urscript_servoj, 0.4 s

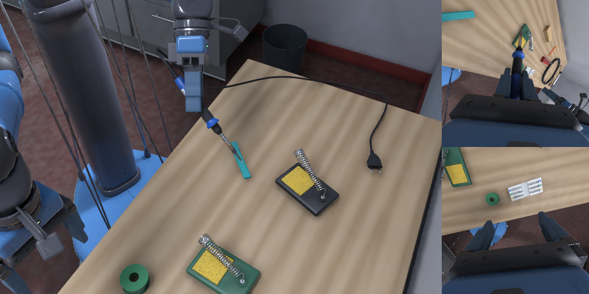R joints 14 20 97 1 -112 148, 545 -325 1069, 10 -1 -100, 32 -95 4, 94. L joints -23 -10 128 11 -80 -108, 440 19 1090, 49 -41 -77, 56 -53 64, 22. Torso joints 845. Camera 902 -298 1622, -50 41 -76, 64 77 -1
servoj([0.2379, 0.3429, 1.6996, 0.0148, -1.9472, 2.5866]) # right
rq_move(0) # right
servoj([-0.4002, -0.1720, 2.2326, 0.1879, -1.3957, -1.8811]) # left
rq_move(195) # left
set_torso([0.845])

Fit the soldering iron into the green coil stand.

servoj([-0.6837, 0.0038, 2.0355, -0.0369, -1.3536, -1.5440]) # left
rq_move(255) # left
